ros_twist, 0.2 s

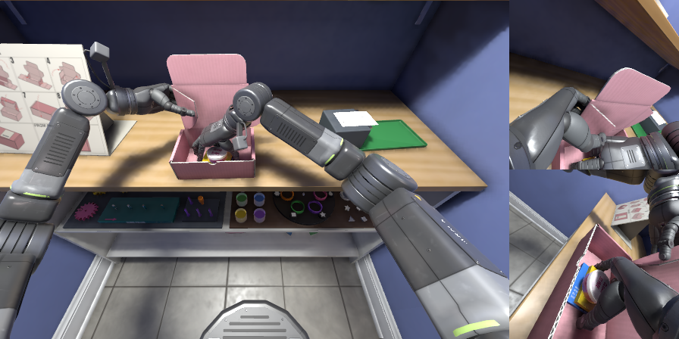R 550 112 865, 13 1 -99, 7 100 2, 96, tips 15 -11 123, 24 105 125, 6 108 125, -10 40 67, -21 39 60. L 617 171 996, -1 -91 -42, -100 -2 7, 31, tips 15 -15 124, 21 -60 125, 4 -62 125, -12 -62 122, -27 -65 109. Base. Head 0 40. Camera 155 1 1266, 66 0 -75, 0 -100 0

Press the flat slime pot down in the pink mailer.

right_twist: {linear: {x: 0.000, y: 0.000, z: 0.000}, angular: {x: 0.00, y: 0.00, z: 0.00}}
right_gripper: {position: 0.096}
right_thumb: {thumb_x: 0.000, thumb_y: 0.000, thumb_z: 0.000}
right_index: {index_x: 0.000, index_y: 0.000, index_z: 0.000}
right_middle: {middle_x: 0.000, middle_y: 0.000, middle_z: 0.000}
right_ring: {ring_x: -0.005, ring_y: -0.001, ring_z: -0.003}
right_little: {little_x: 0.000, little_y: 0.000, little_z: 0.000}
left_twist: {linear: {x: 0.008, y: -0.009, z: 0.001}, angular: {x: 0.01, y: 0.01, z: 0.05}}
left_gripper: {position: 0.026}
left_thumb: {thumb_x: 0.000, thumb_y: 0.000, thumb_z: 0.000}
left_index: {index_x: 0.000, index_y: 0.032, index_z: 0.000}
left_middle: {middle_x: 0.000, middle_y: 0.017, middle_z: 0.000}
left_ring: {ring_x: 0.000, ring_y: 0.017, ring_z: 0.000}
left_little: {little_x: 0.000, little_y: 0.022, little_z: 0.000}
cmd_vel: {linear: {x: 0.000, y: 0.000}, angular: {z: 0.00}}
head: {pan: 0.00, tilt: 0.00}
